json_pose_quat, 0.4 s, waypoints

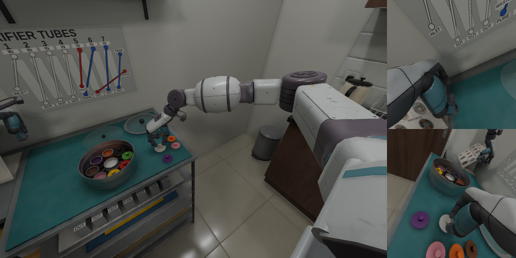R 726 -274 897, 0 1 -100, 44 90 1, 7, tips 21 39 153, 24 78 155, 8 54 93. L 1033 187 998, 0 -1 -100, -100 -7 0, 15, tips 24 -33 133, 26 -83 135, 8 -54 93. Base. Camera 196 -55 1420, 60 -50 -62, -64 -77 0
{"right": {"position": [0.726, -0.274, 0.897], "rotation": [0.000, 0.227, 0.974, 0.003], "gripper": 0.007, "thumb": [0.021, 0.039, 0.153], "index": [0.024, 0.078, 0.155], "middle": [0.008, 0.054, 0.093]}, "left": {"position": [1.033, 0.187, 0.998], "rotation": [0.002, 0.731, -0.682, 0.001], "gripper": 0.015, "thumb": [0.024, -0.033, 0.133], "index": [0.026, -0.083, 0.135], "middle": [0.008, -0.054, 0.093]}, "base": [0.000, 0.000, 0.000]}

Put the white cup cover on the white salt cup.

{"right": {"position": [0.726, -0.274, 0.887], "rotation": [0.000, 0.226, 0.974, 0.003], "index": [0.023, 0.078, 0.155], "middle": [0.008, 0.055, 0.093]}, "left": {"position": [1.034, 0.188, 0.997], "gripper": 0.016, "index": [0.025, -0.082, 0.135]}, "base": [0.000, 0.001, 0.000]}
